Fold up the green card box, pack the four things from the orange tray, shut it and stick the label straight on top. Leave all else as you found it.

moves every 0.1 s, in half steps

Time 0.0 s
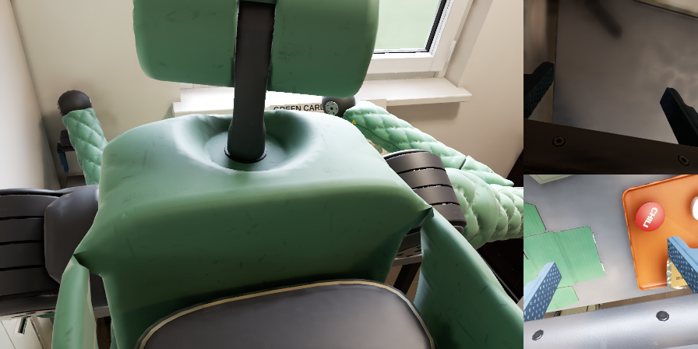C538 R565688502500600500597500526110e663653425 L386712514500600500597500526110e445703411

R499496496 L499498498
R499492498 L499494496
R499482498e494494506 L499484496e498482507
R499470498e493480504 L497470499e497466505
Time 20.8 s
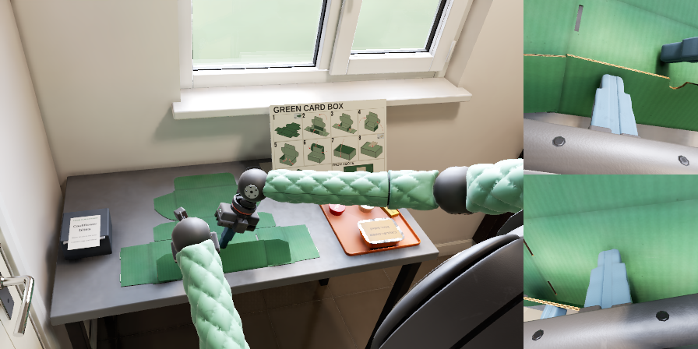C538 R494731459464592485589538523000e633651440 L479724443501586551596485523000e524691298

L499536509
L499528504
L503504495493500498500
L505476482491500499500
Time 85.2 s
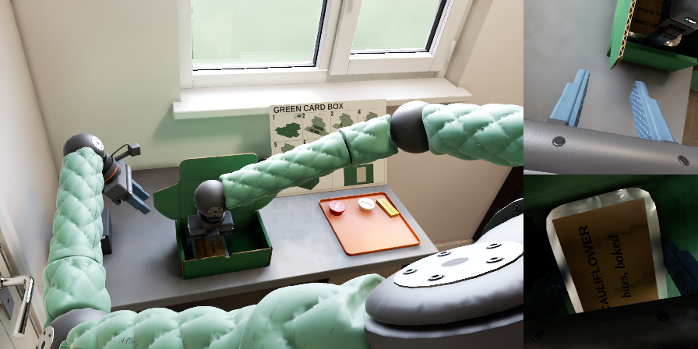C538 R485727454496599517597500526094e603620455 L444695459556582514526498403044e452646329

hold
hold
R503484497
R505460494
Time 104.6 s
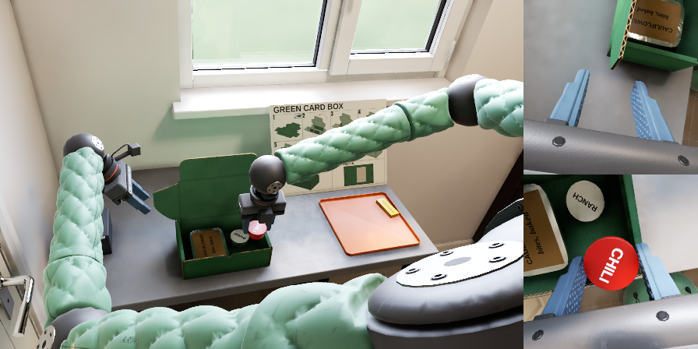C538 R514705451495599516597500526052e635608468 L444695459556582514526498403044e452646329

R453516492
R481512500
R496502499
hold
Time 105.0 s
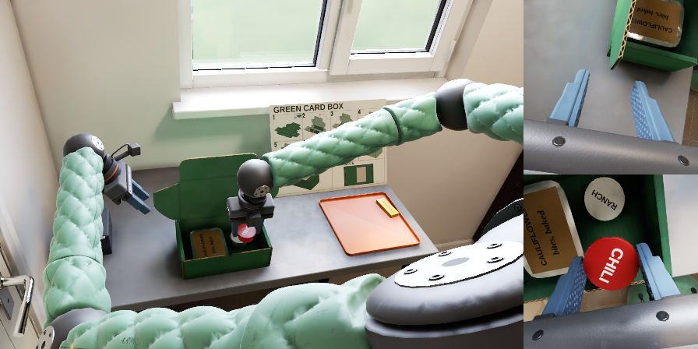C538 R509707450495599516597500526052e629610466 L444695459556582514526498403044e452647329

hold
hold
hold
R504498501
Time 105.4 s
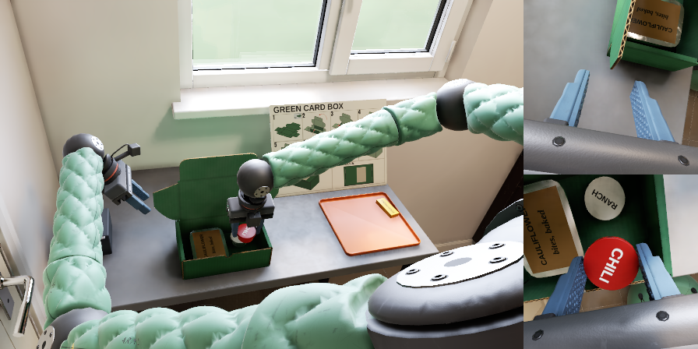C538 R509707450495599516597500526052e629610466 L444695459556582514526498403044e452646329

R505498503
hold
hold
hold
R502522499
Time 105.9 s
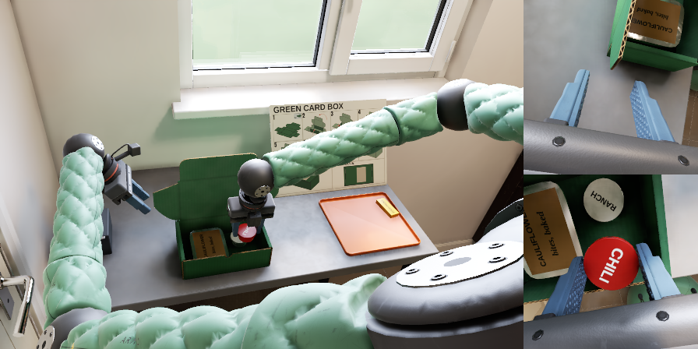C538 R510707451495599516597500526052e629610466 L444695459556582514526498403044e452646329

R503548501
R503564501e478534482
R501562504500498500500e476530482
R501552502e478530482
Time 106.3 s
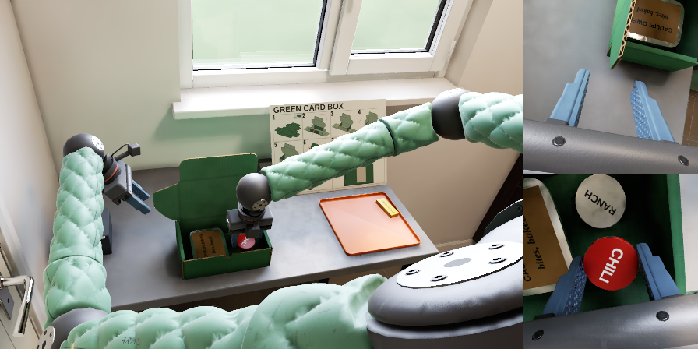C538 R510720452495599516596500527052e627616463 L444695459556582514526498403044e452647329

R503540501e483526485
R502526499
R503518497
R504508499
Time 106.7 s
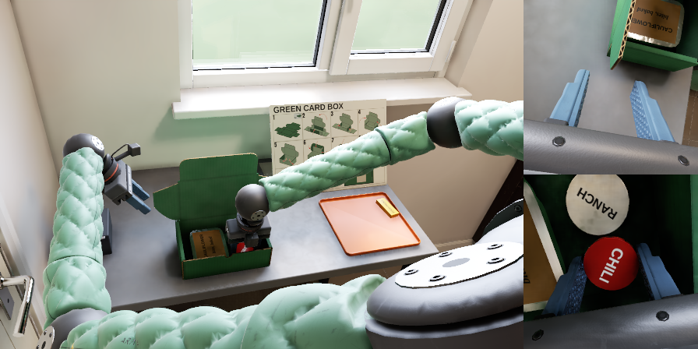C538 R510728452495599516596500527052e626620461 L444695459556582514526498403044e452647329

hold
hold
hold
R501496497500500500512
hold
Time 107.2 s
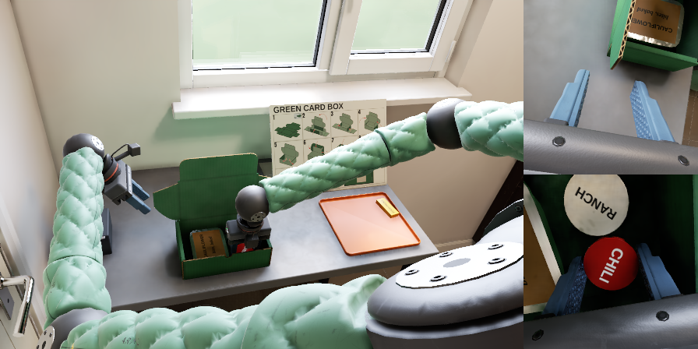C538 R510728452495599516596500527052e626620461 L444695459556582514526498403044e452647329

hold
hold
hold
R502498499
R504484499
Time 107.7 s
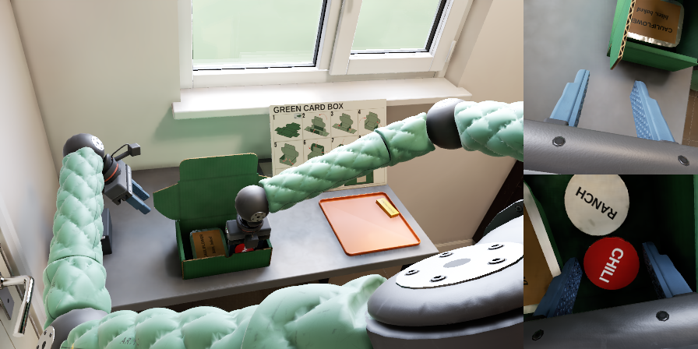C538 R510728452495599516596500527064e626620461 L444695459556582514526498403044e452647329

R505458494
R504432492e502470514
R505412488e503460518
R517412493500506500500e514464519
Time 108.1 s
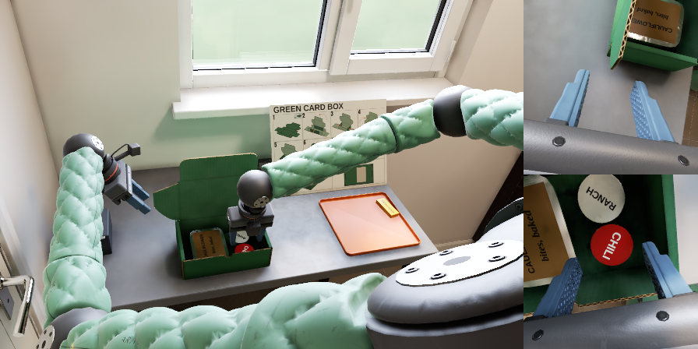C538 R510713450495599516596500526064e628613465 L444695459556582514526498403044e452646329

R537432499498518501500e529478514
R554454510498528501500e543490510
R562480516498534501500e547502504
R567494519498538501500e551508501
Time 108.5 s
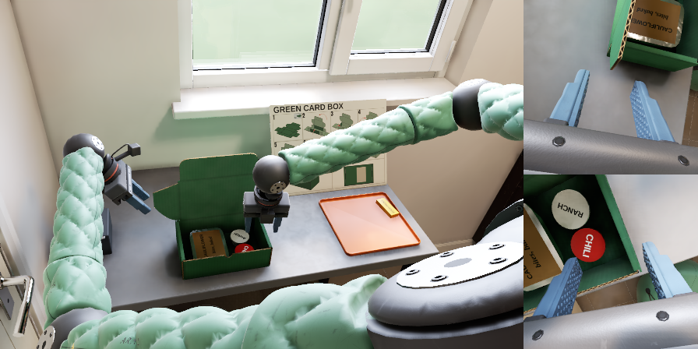C538 R521705452498599516600501505064e638610468 L444695459556582514526498403044e452647329

R565496519498538501500e550508499
R567496521498536501500e554506498
R570498522498536501500e558506497
R575500527498538501500e560504496
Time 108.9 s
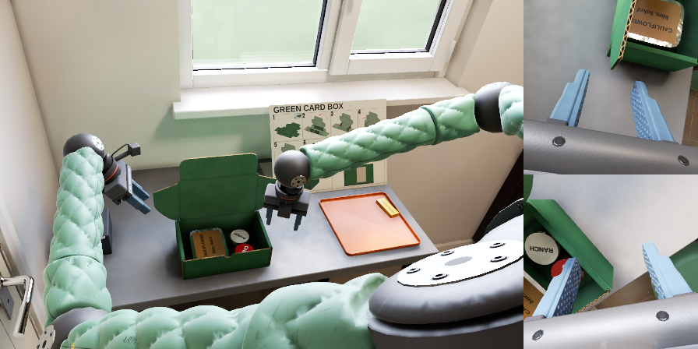C538 R536705458502599514597502477064e652610468 L444695459556582514526498403044e452646329

R580502534498536501500e563502495
R588502541498534501500e571500492
R592504545498532501500e573496492
R595508550498530501500e572494490
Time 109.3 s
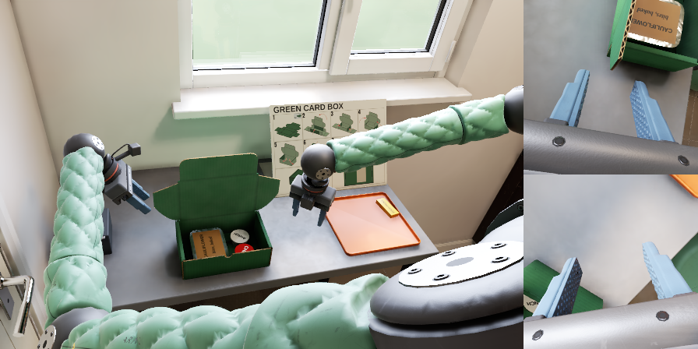C538 R555706467504599512588502453064e670609466 L444695459556582514526498403044e452647329

R593508550498526501500e568490489
R591508551498526501500e565488488
R592508553498526501500e562492485
R594510552498526501500e560492483
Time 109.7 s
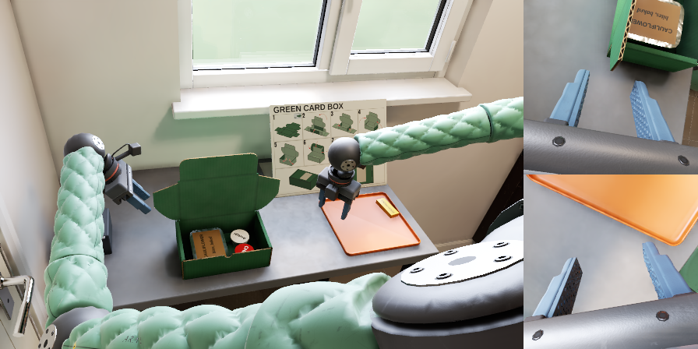C538 R575709479506599509577501437064e687606463 L444695459556582514526498403044e452646329

R591510551498526501500e554490485
R589506550500524500500e548490485
R589506550500524500500e545492484
R589508550498526501500e541490485
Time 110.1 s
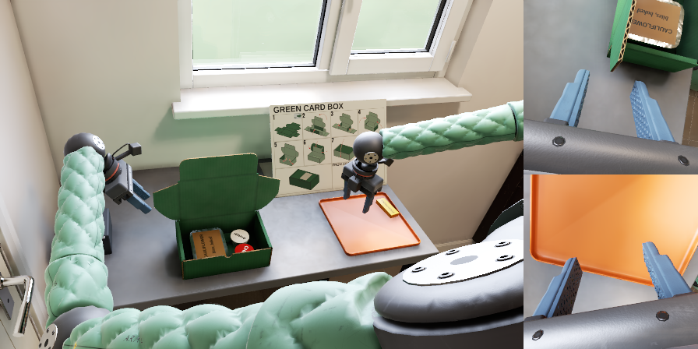C538 R592711489507599507566501425064e701603459 L444695459556582514526498403044e452646330

R591510551498526501500e539490486
R590506552500524500500e535490485
R589506550500524500500e529492487
R581506546498524501500e524494488
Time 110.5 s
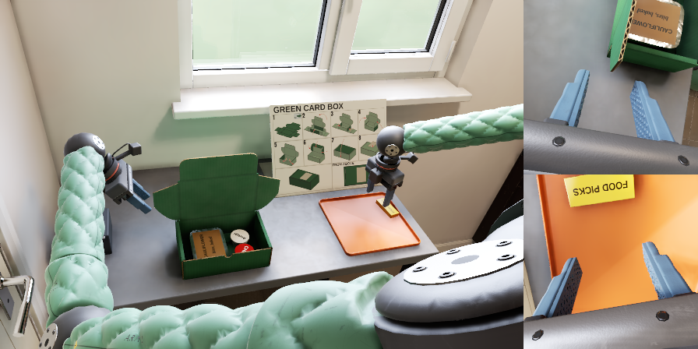C538 R614714502508600504548500412064e712599455 L444695459556582514526498403044e452646330

R563506535498518501500e511500494
R543502522500512500500
R519498507
hold
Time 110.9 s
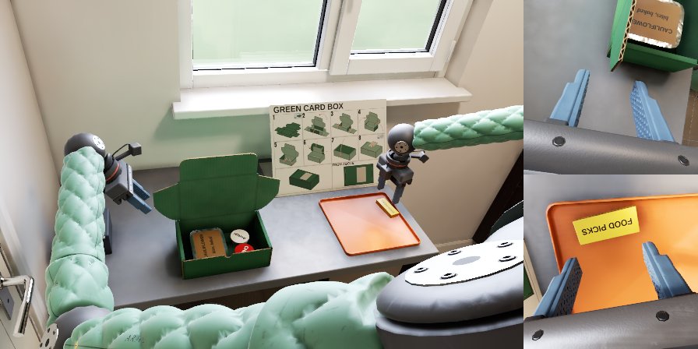C538 R622715507507600503541500409064e716597453 L444695459556582514526498403044e452646330

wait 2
R499496498
hold
R497496497
hold
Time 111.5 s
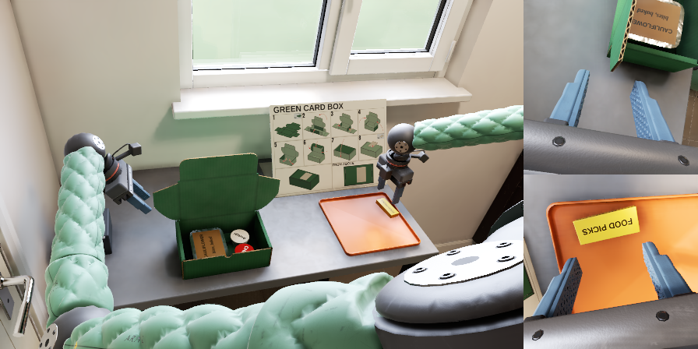C538 R622714507507600503542500409064e716597453 L444695459556582514526498403044e452646330

hold
hold
R499496498500500500531
hold
hold
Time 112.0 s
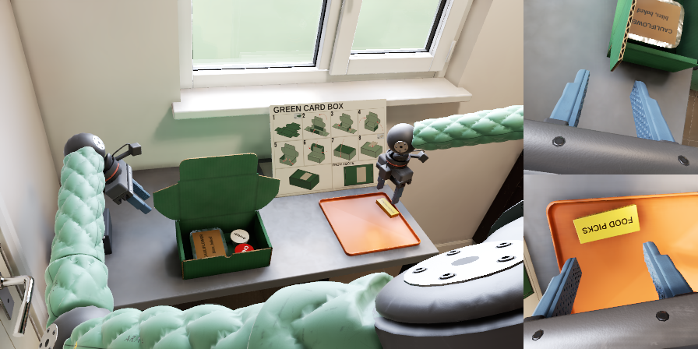C538 R621714507507600503542500409076e716598453 L444695459556582514526498403044e452646330

hold
hold
hold
R506506500503500497500
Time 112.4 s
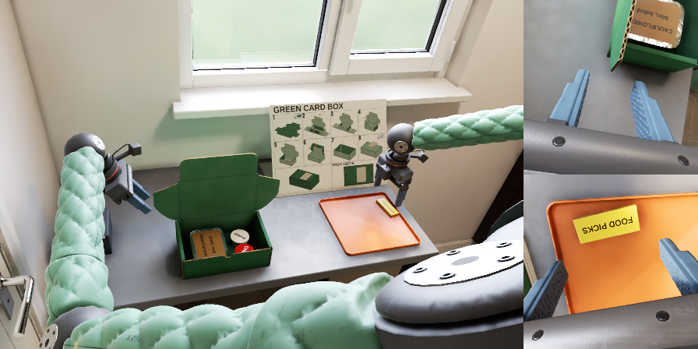C538 R622715507508600503542500409095e716598453 L444695459556582514526498403044e452646330

R519524507504500492500
R524540509505500488500
R524548509505500488500
R516550505504500492500
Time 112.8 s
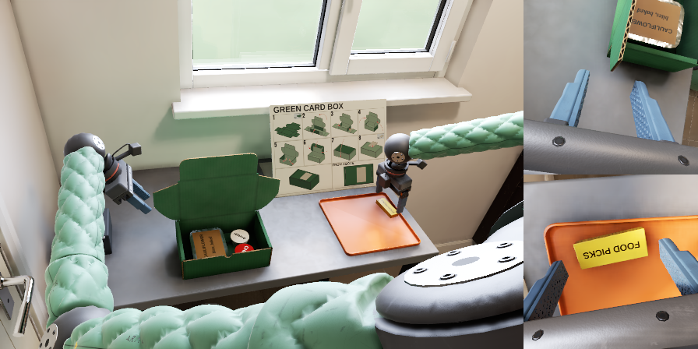C538 R626724509515599506541499409095e713601453 L444695459556582514526498403044e452646330

R509546501
R499532498
hold
R499498498
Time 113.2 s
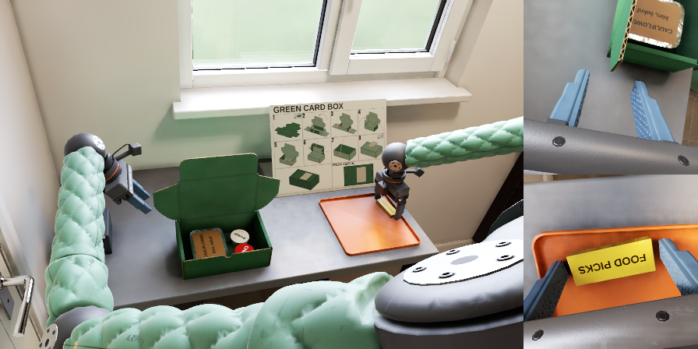C538 R627730509516599507541500409095e711605453 L444695459556582514526498403044e452646329

hold
hold
R499498498500500500497
R499498498500500500496
hold
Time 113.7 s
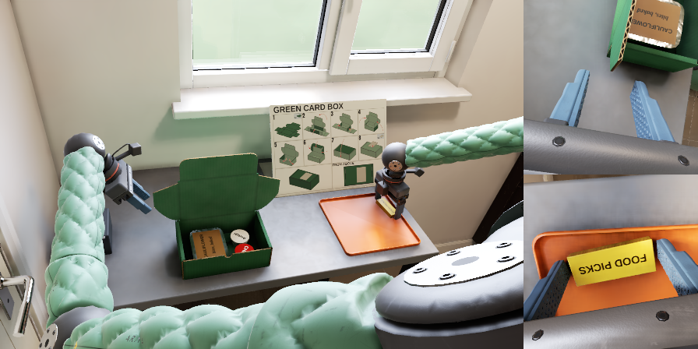C538 R627731509515599507541500409091e710605453 L444695459556582514526498403044e452646330

R501494497500500500497
Re483502507
R499496498502500499497
hold
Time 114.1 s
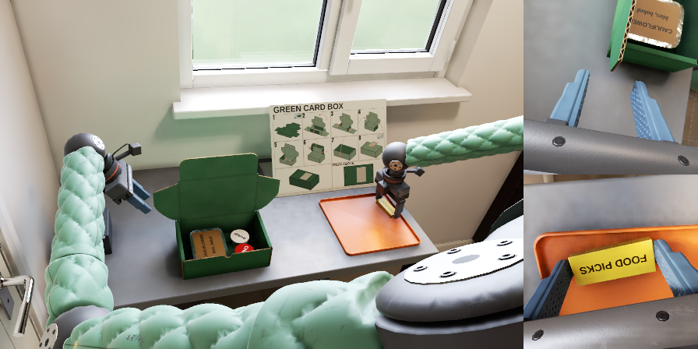C538 R627730510515599507541500409085e710604453 L444695459556582514526498403044e452646330

R501498496500500500497
hold
R499496496500500500497
R499496496
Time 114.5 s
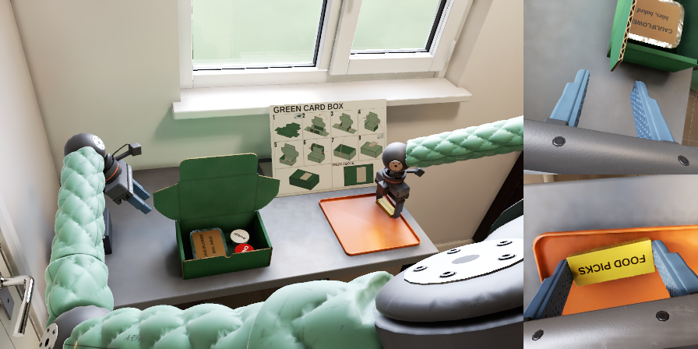C538 R627730509515599507541500409080e710604453 L444695459556582514526498403044e452646330

R499496498500500500497
hold
hold
R501482496
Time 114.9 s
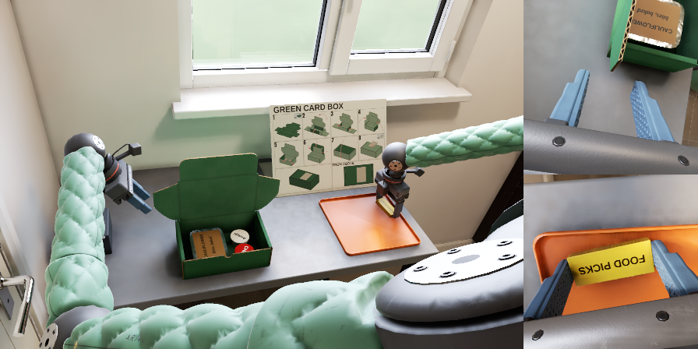C538 R627730509515599507541500409079e710604453 L444695459556582514526498403044e452646330

R501454497
R499428498
R497412499e511468507
R489408491500496500500e509466508
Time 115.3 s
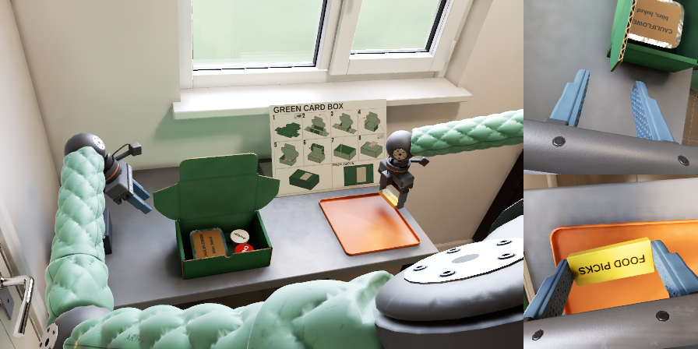C538 R627717510515599507542500409079e715598453 L444695459556582514526498403044e452646329

R469414480500488500500e499478509
R446434467500480500500e479492515
R420462454499472498500e459506523
R409488445499466498500e443520526
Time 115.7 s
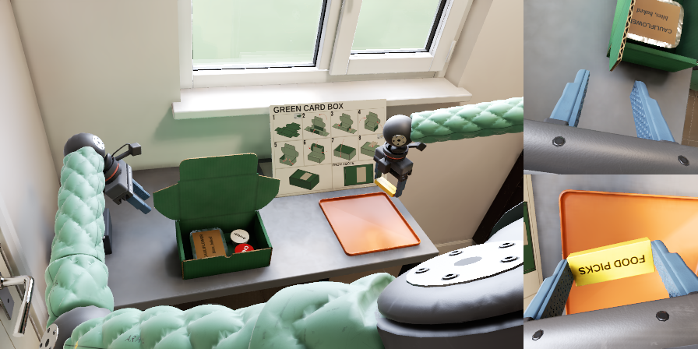C538 R616704503514599509554500416079e714594455 L444695459556582514526498403044e452646330

R405496444500464500500e439526525
R404496440500464500500e433524527
R404498440500464500500e429526527
R406496441500466500500e428526525
